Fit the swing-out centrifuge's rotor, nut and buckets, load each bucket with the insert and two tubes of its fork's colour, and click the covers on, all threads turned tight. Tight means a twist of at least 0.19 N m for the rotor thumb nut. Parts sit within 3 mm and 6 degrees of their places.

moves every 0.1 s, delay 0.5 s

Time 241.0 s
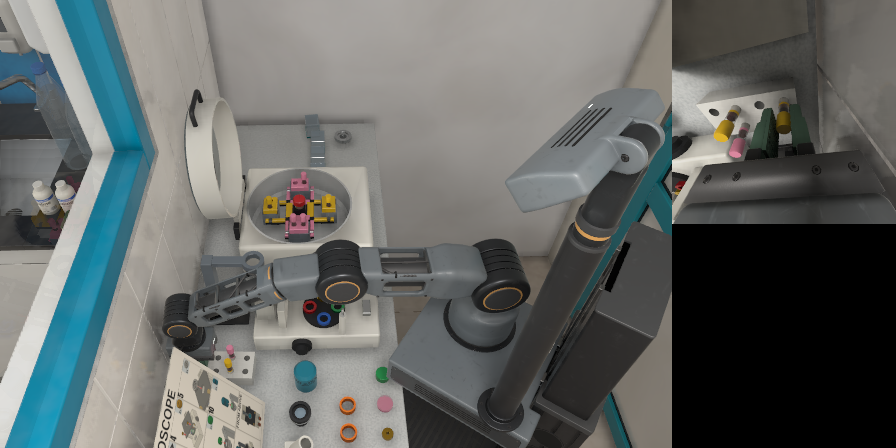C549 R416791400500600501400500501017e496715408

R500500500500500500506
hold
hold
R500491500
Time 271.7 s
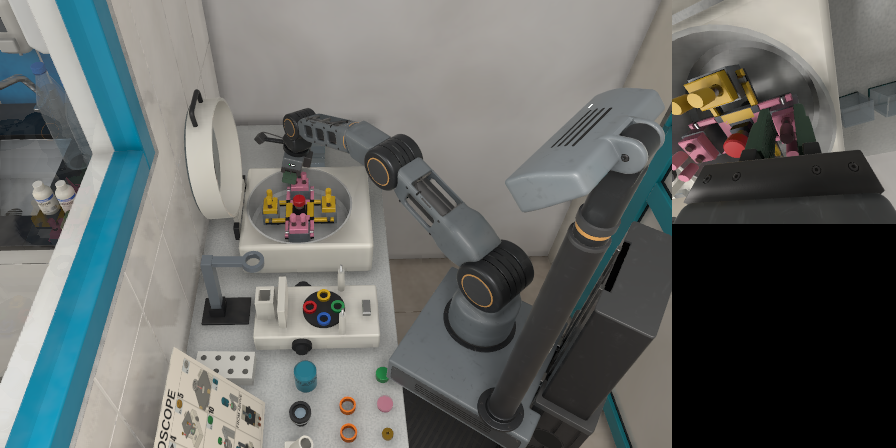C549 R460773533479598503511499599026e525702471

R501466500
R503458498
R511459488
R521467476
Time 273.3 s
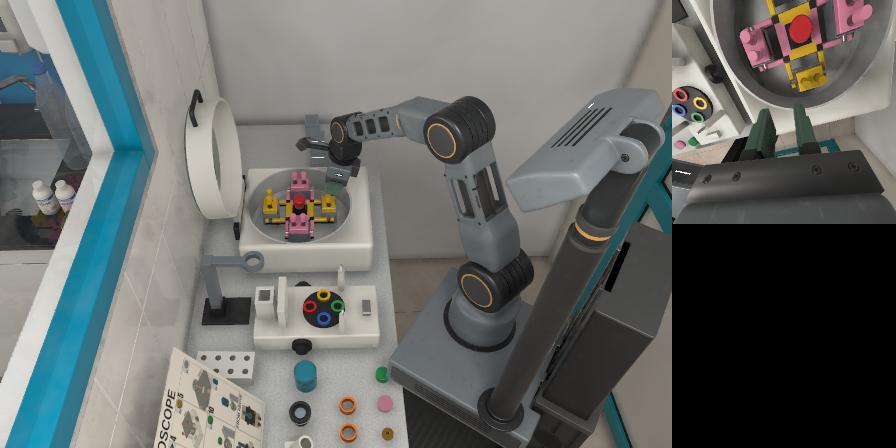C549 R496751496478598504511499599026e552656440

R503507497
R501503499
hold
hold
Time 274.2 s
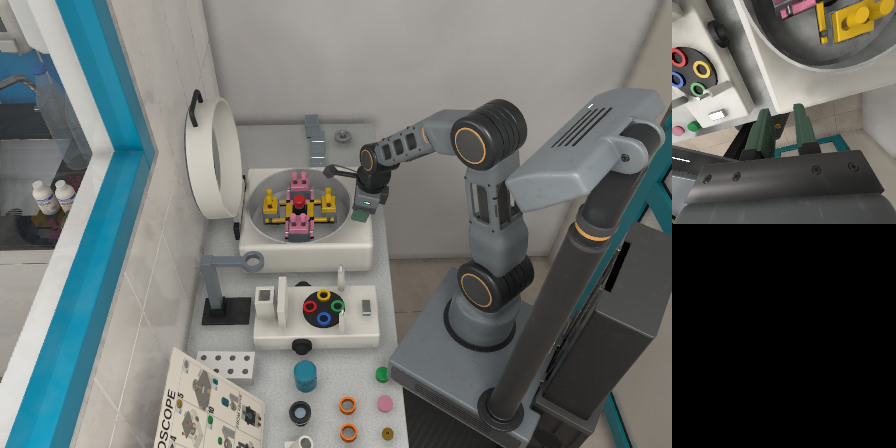C549 R508757483479598503511499599026e559653433

B454503440
B448503434
R501500500 B444504430
B441504427
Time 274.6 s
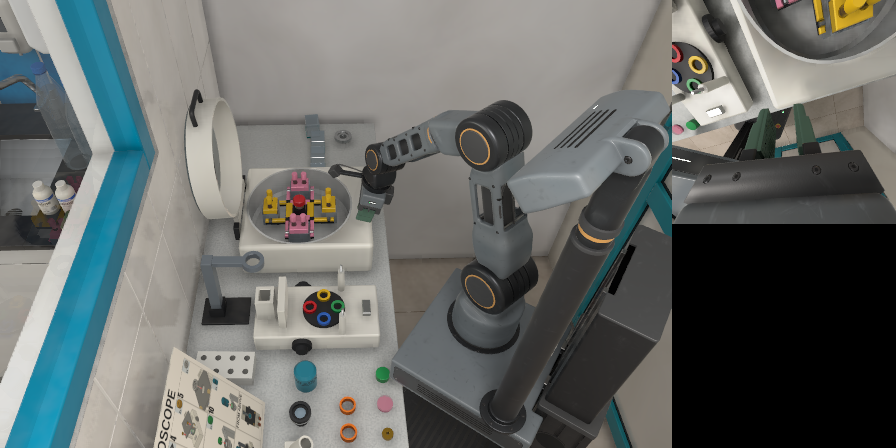C549 R516757484479598504516499599026e565653431

B442504427
B446503433
B452503440
B460502450
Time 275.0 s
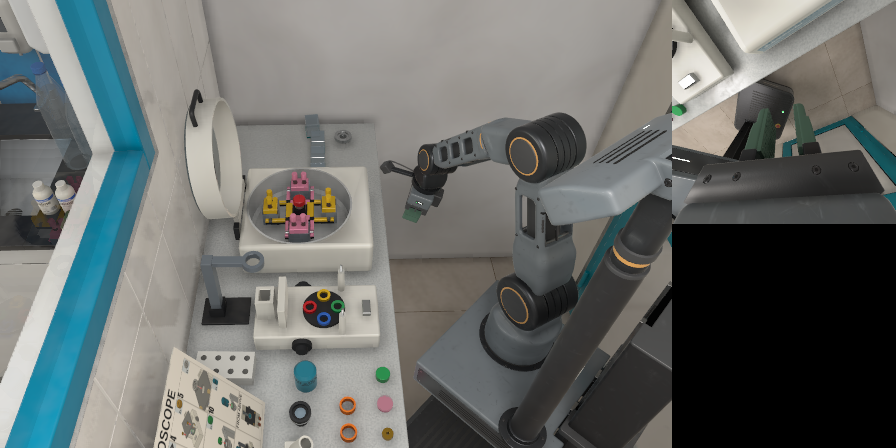C549 R549757483480598508534499594026e587653421

R499500500 B470502462
B480501476
B492501490
R498501501 B505501492
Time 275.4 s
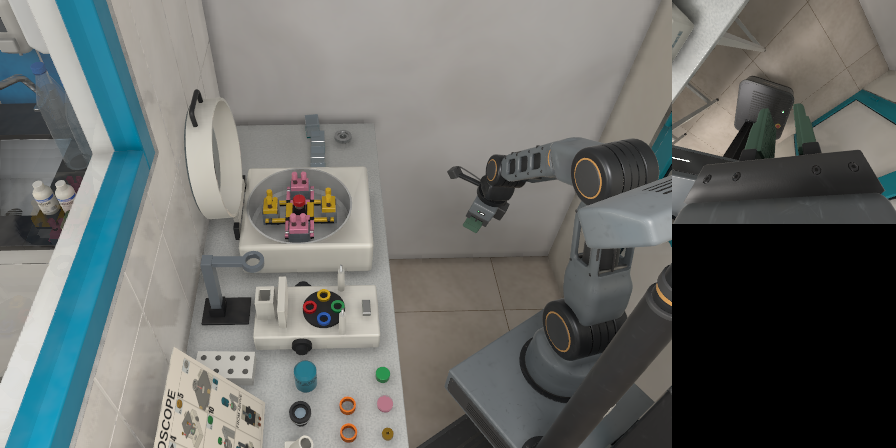C549 R584757473482598512553499585026e608653405

B518500480
B531500462
R501500502 B542498447
B551497437
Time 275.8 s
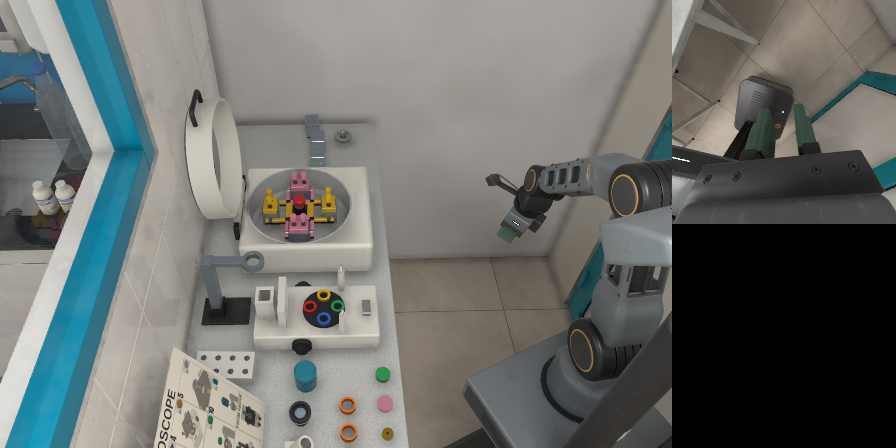C549 R597757467483598514560499580026e615653398

B557496430
B563496426
B566495423
R501501501 B566495423
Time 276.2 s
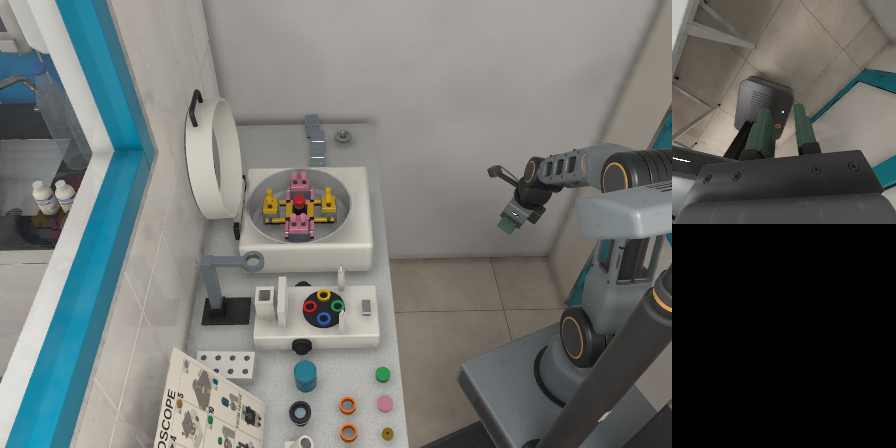C549 R601757480485598515566499575026e613653409

B563495426
B557496435
R500499498 B551497443
B541498455
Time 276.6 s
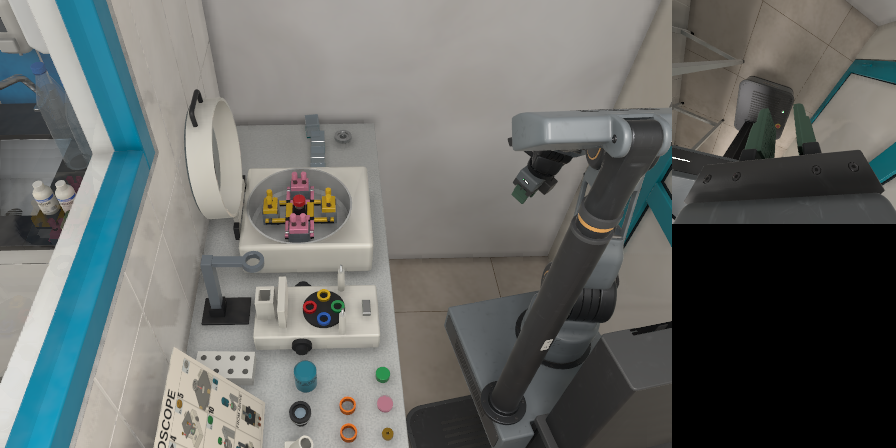C549 R617757507488598518580499560026e615653435

B530498467
B517499481
R499499499 B508499496
R498499499 B508499509
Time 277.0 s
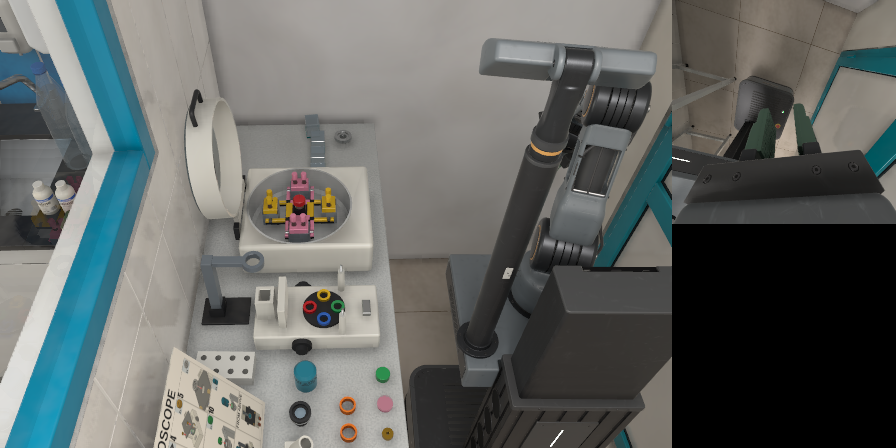C549 R638757529492598520591499542026e621653459

B518499519
B530500530
B541501541
R499500501 B549501550
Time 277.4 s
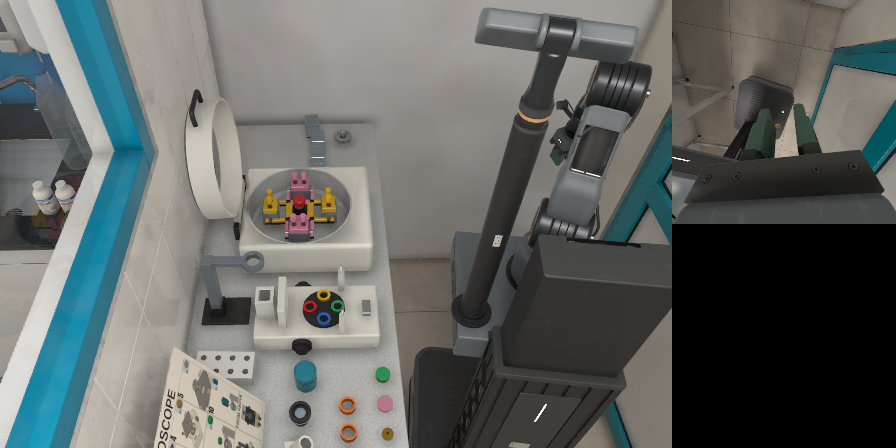C549 R646757536493598520593499536026e624653467

B556502555
B561503561
B566504566
B568504566
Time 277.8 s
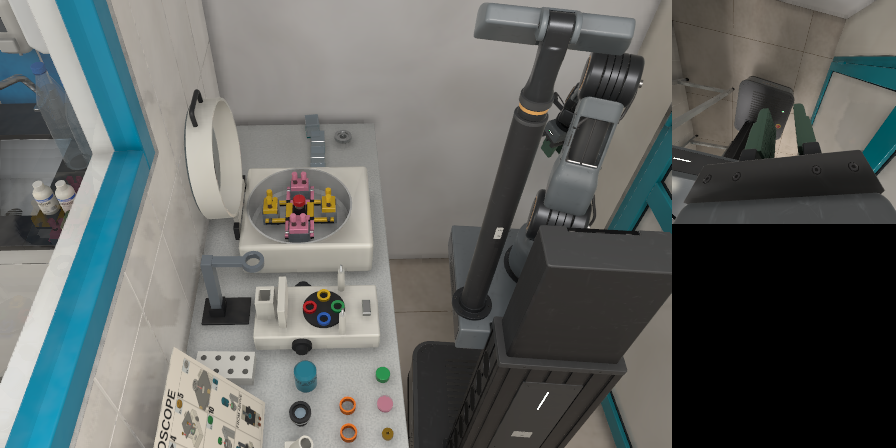C549 R639757549492598520590499543026e622653479

B569504566
B567504564
B563504561
B557504555
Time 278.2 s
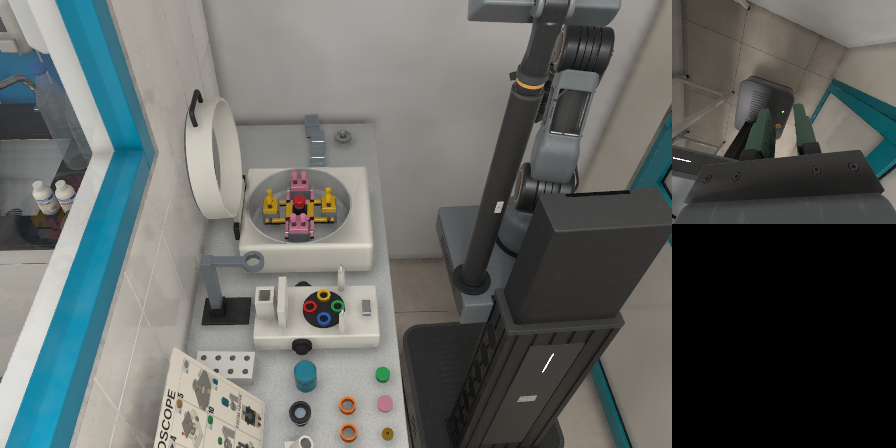C549 R620757578488598518582499557026e615653505

B549503547
B540502536
B531502527
B520501518
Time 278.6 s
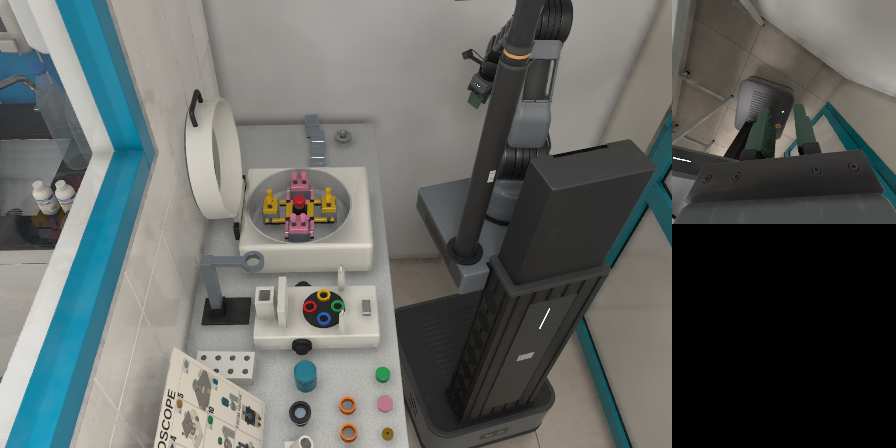C549 R593757605485598516570499572026e602653533

R501500499 B509501507
hold
hold
hold
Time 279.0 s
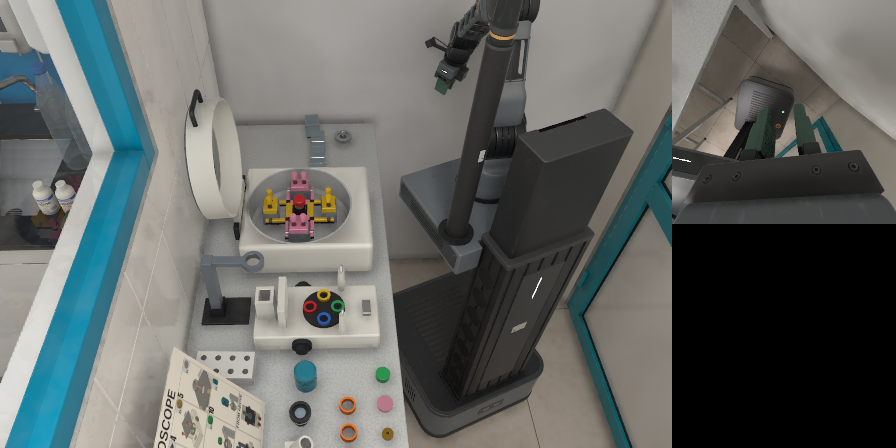C549 R573757619484598514561499579026e591653549

R500500501
hold
hold
hold
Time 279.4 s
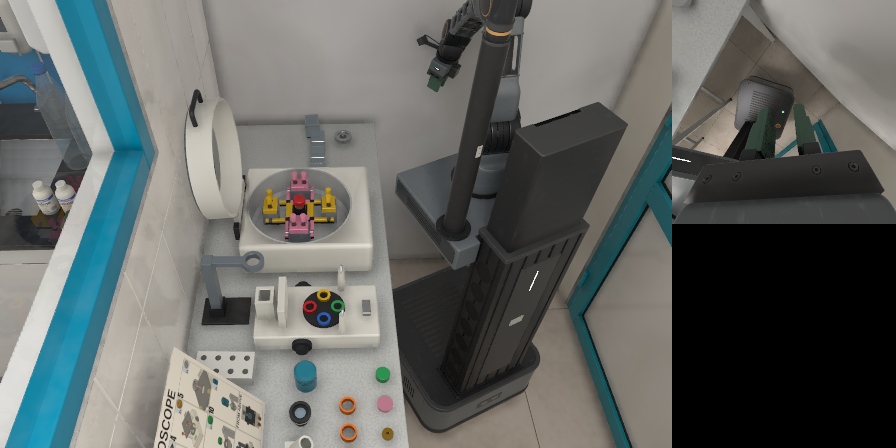C549 R572757621483598514560499580026e590653551

R491502498499502500540 B500500500
R480504496498505500500
R466506494497509499500
R456508492497512499500
R448510490496515499500
R442511489496516499500
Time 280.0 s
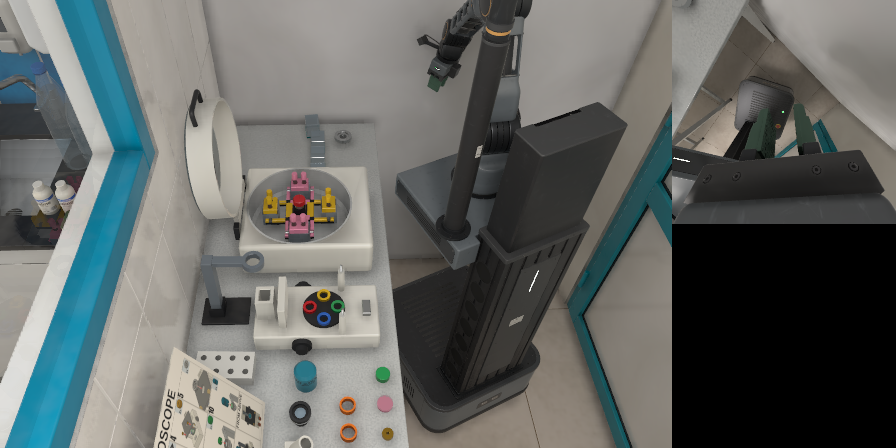C549 R571757621483598514560499580026e589653551

R439511488496517499500
R438511488496517499500
R439511488495517499500
R439511489496517499500
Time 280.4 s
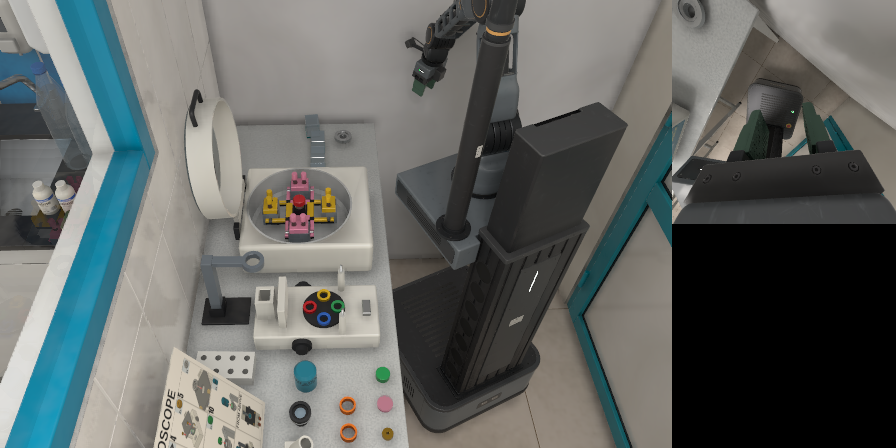C549 R556760618486598512571502570053e583654554

R439511488496517498500
R438512488496517498500
R439513489497517498500
R440515489497517498500
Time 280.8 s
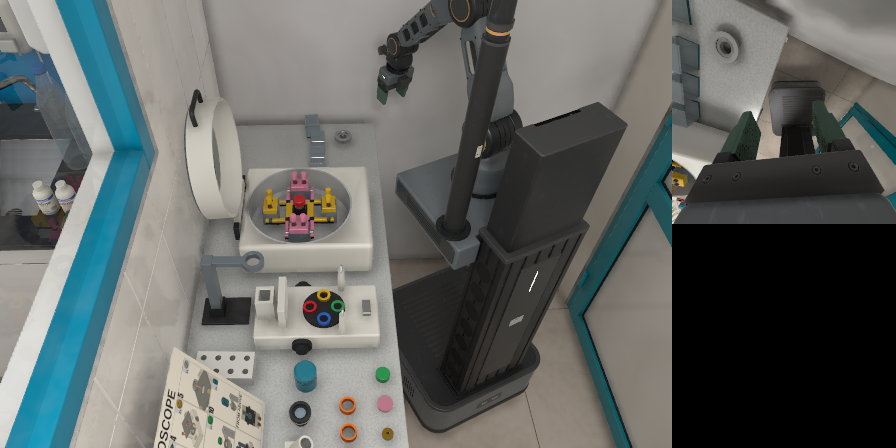C549 R530765614491599508586504551066e570660559

R444520490497516498500
R451526491498514499500
R466530494499510499500
R480531496499506500500
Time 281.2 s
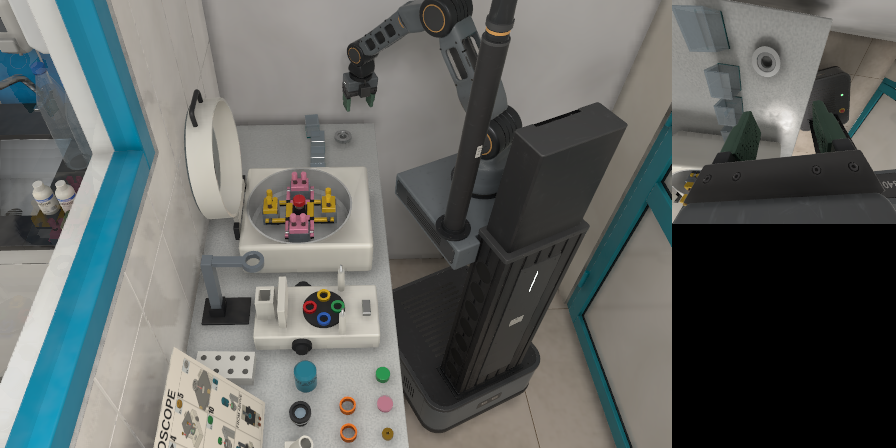C549 R504769609496600504596503527066e553670563

R491526499
R497518500
R500508500
R501503500500500500500
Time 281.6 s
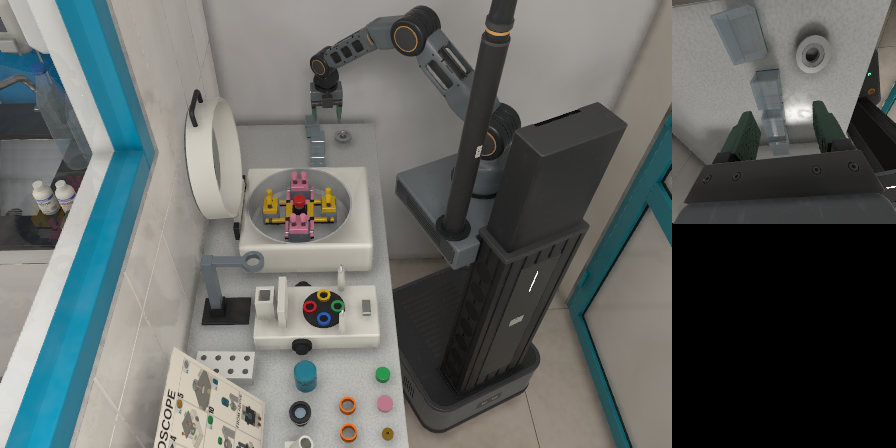C549 R482779605500600501600500506066e539684565

hold
R500500501
R500500500
R500505499
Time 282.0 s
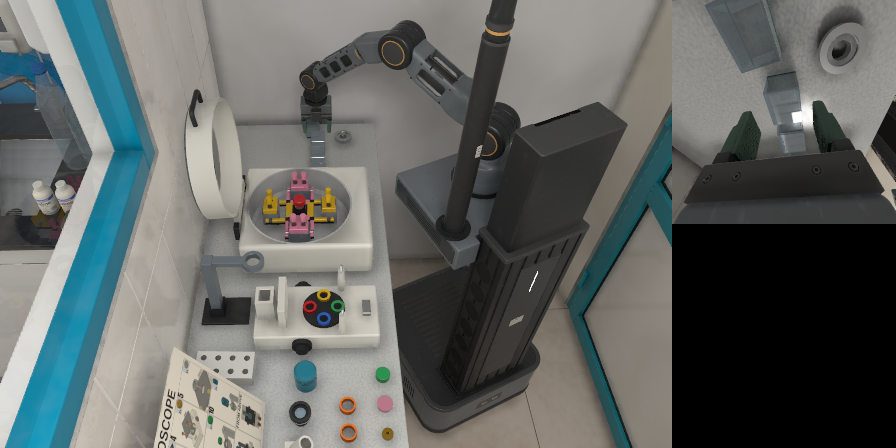C549 R478788605500600500600500502066e536690566

R500510499
R500513499
R500514499
R501515499
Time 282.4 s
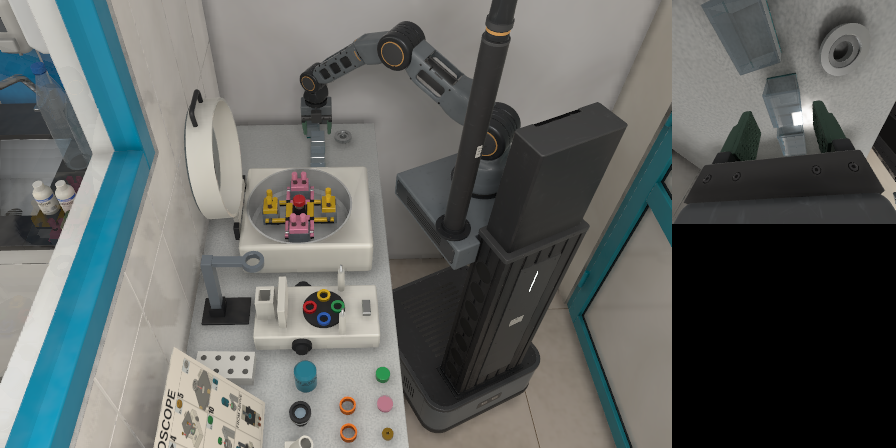C549 R478789605500600500600500502066e536690567

R500515500500500500468
R500514500
R500511500
R500506500
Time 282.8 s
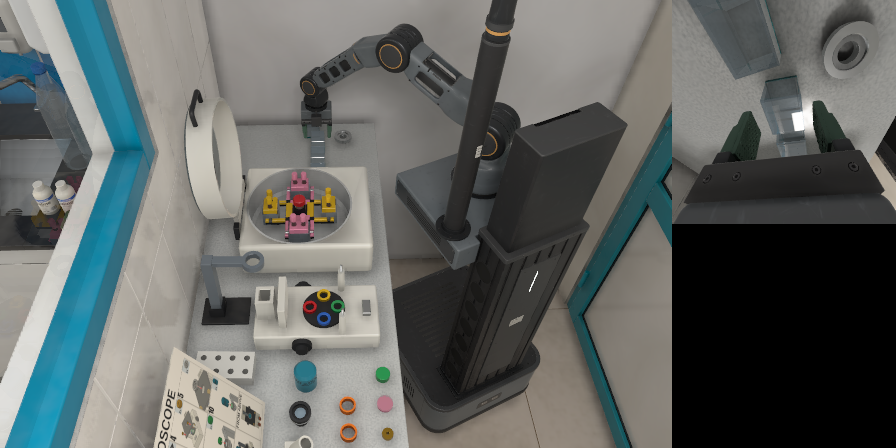C549 R478794604500600500600500502066e535693567

hold
hold
R500499500500500500490
R500499500500500500490
